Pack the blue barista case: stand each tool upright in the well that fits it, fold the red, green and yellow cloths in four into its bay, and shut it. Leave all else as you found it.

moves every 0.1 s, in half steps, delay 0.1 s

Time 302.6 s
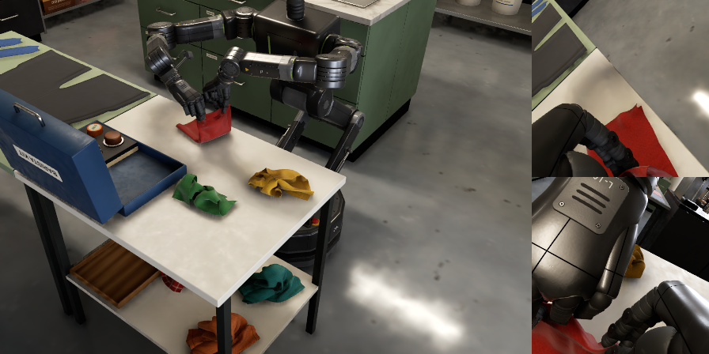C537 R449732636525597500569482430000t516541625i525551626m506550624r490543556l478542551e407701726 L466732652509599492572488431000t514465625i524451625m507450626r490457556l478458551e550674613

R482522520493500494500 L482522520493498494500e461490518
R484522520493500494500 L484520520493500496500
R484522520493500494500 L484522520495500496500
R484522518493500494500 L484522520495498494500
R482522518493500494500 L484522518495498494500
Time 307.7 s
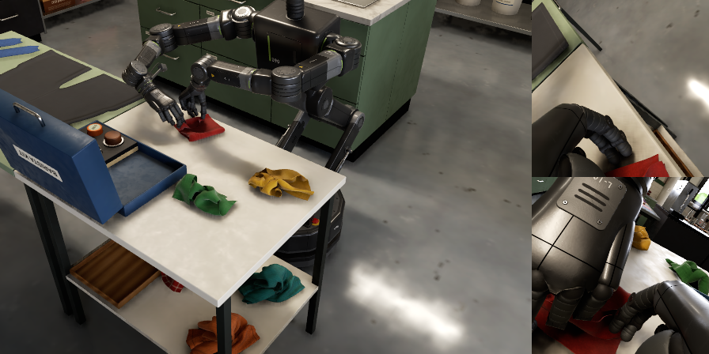C537 R425752658533594492567471431030t515524624i524569625m506569625r490540566l478539560e404713752 L443753674515598487573479435031t515476624i524431625m507431625r490460566l478461559e520695627

R496496507t500498500i500501500m500501500r500500501l500500501 Le497516503
Rt499494501m500503501l500500501
R502498501
L502498501
hold
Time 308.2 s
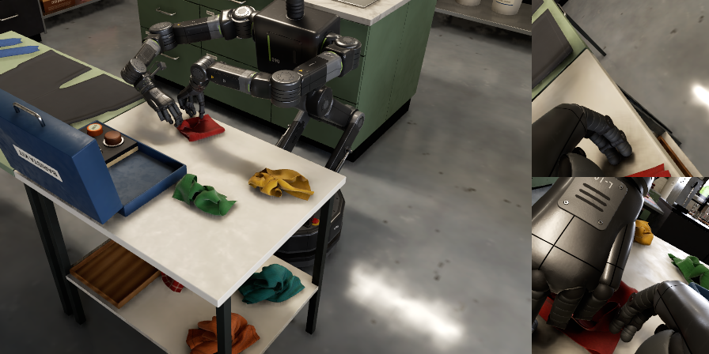C537 R424752660530595494567474431029t515525624i524569625m506569625r490540566l479539559e404712753 L442753675513598489573482434031t515476624i524431625m507431625r490460566l478461559e520698627

R502494501l500499500 L504494501
R501490502501502502500 L504490501501500502500
R499482502503504503500 L502484501503500505500
R499476504505506504500 L502478501503500505500
R497472503505506504500 L504474501503500503500
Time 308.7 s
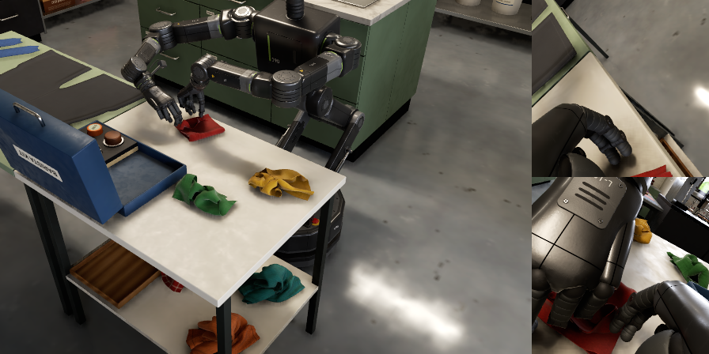C537 R423750660529596495566476429030t515524624i524569625m506569625r490540566l478539559e404711753 L442751676511599490574485434031t515476624i524431625m507431625r490460566l478461559e521698626

R497472503505506504500 L504472501505500504500
R497472503503506505500 L502474501505500506500
R497472503503506505500 L502474501505500506500
R497474503503504503500 L504476501503500505500
R499478504503504503500 L504480501
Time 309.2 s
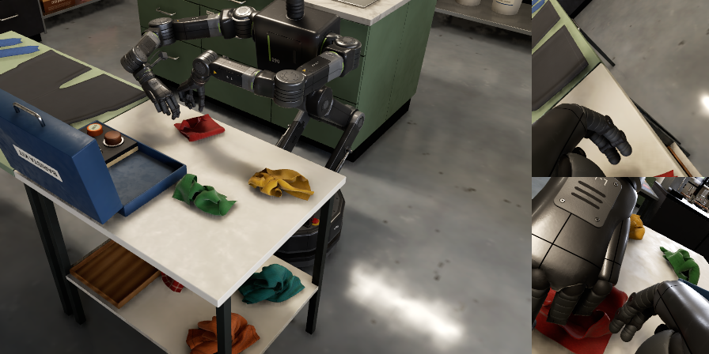C537 R422744661525597497563481425030t515524624i524569625m506569625r490540566l478539559e403707754 L442745676508599494574490434031t515476624i524431625m507431625r490460566l478461559e523697625

R499486502 L502486501501500502500
hold
R502496501502500501500
hold
hold
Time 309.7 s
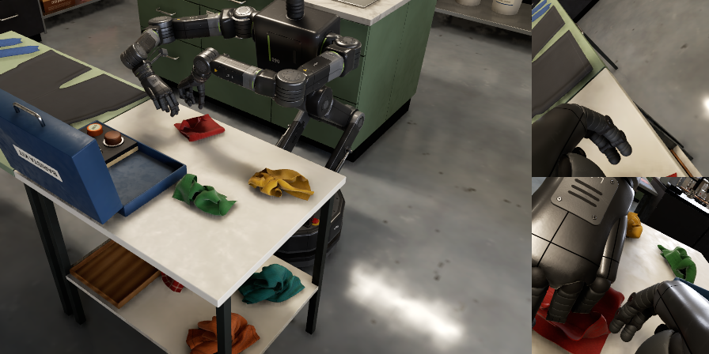C537 R421742661524597498562483424030t515524624i524569625m506569625r490540566l478539559e403706755 L442743676506600494574492434031t515476624i524431625m507431625r490460566l478461559e523696624

R499492504499504502500 L511492491501500502500t500503501i500496501m500496500
R492484506499506504500 L520484481505502506500t500509501i500491501m500490500
R483474508500510506500 L530474467508504509500t500509500i500491500
R481472509502514507500 L537468459510506509500e549502466
R480474511502516507500 L541476452
